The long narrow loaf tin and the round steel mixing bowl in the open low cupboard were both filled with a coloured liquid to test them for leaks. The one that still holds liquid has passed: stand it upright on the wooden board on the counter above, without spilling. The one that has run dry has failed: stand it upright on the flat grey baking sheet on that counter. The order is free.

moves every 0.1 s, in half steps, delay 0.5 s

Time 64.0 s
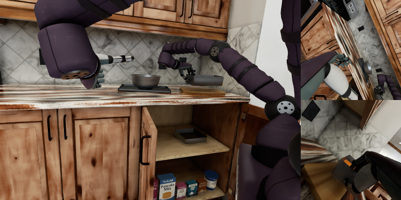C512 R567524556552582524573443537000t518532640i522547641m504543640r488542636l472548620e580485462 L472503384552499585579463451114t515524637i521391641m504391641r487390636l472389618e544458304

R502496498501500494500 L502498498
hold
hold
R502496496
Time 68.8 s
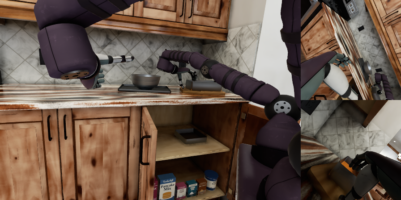C512 R569529564555581520575442532084t514489638i521588640m504588641r488589636l472591621e576503472 L472503384552499585579463451114t515524637i521391641m504391641r487390636l472389618e544458304

R539468389
R540470382
R542470380
R539472389
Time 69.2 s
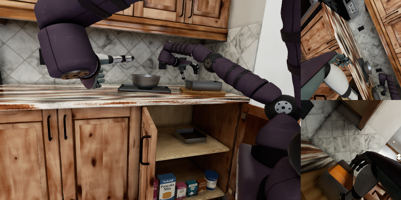C512 R572517558555581520575442532078t515495639i521588640m504588641r488589636l472591621e581486464 L472503384552499585579463451114t515524637i521391641m504391641r487390636l472389618e544458304

R534474399
R527480420
R519484441
R512490464
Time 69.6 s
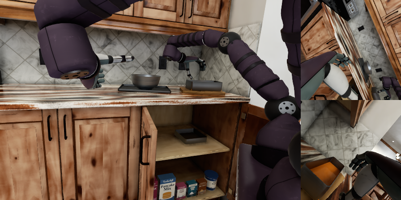C512 R578512539554581521575442532078t515495639i521588640m504588641r488589636l472591621e594467451 L472503384552499585579463451114t515524637i521391641m504391641r487390636l472389618e544458304

hold
hold
hold
hold
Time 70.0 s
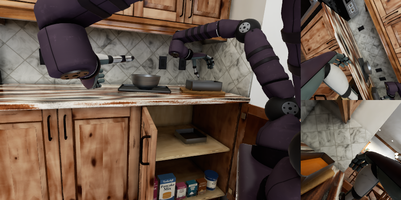C512 R583507523554581521575442532078t515495639i521588640m504588641r488589636l472591621e604459445 L472503384552499585579463451114t515524637i521391641m504391641r487390636l472389618e544458304

hold
R504500500
R504500498
hold
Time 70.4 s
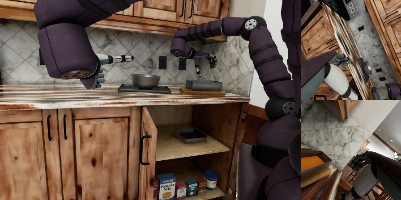C512 R584507519554581520575442532078t515495639i521588640m504588641r488589636l472591621e606459444 L472503384552499585579463451114t515524637i521391641m504391641r487390636l472389618e544458304

hold
hold
hold
hold
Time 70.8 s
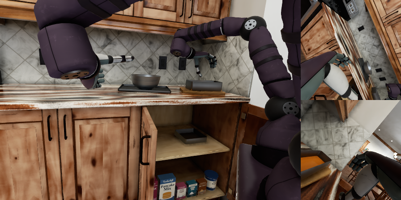C512 R584507519555581520575442532078t515495639i521588640m504588641r488589636l472591621e606459444 L472503384552499585579463451114t515524637i521391641m504391641r487390636l472389618e544458304

hold
hold
hold
hold
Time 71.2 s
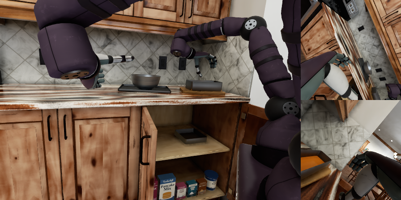C512 R585507519555581520575442532078t515495639i521588640m504588641r488589636l472591621e606459444 L472503384552499585579463451114t515524637i521391641m504391641r487390636l472389618e544458304

hold
hold
hold
hold
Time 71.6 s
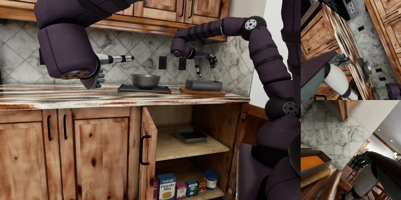C512 R585507519555581520575442532078t515495639i521588640m504588641r488589636l472591621e606459444 L472503384552499585579463451114t515524637i521391641m504391641r487390636l472389618e544458304

hold
hold
hold
hold
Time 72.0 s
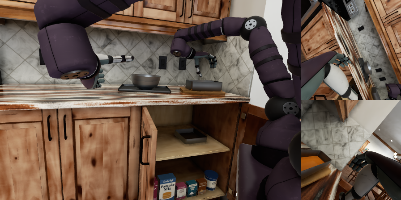C512 R585507519555581520575442532078t515495639i521588640m504588641r488589636l472591621e606459444 L472503384552499585579463451114t515524637i521391641m504391641r487390636l472389618e544458304

hold
hold
hold
hold
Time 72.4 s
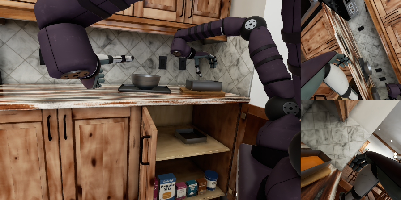C512 R585507519555581520575442532078t515495639i521588640m504588641r488589636l472591621e606459444 L472503384552499585579463451114t515524637i521391641m504391641r487390636l472389618e544458304

done
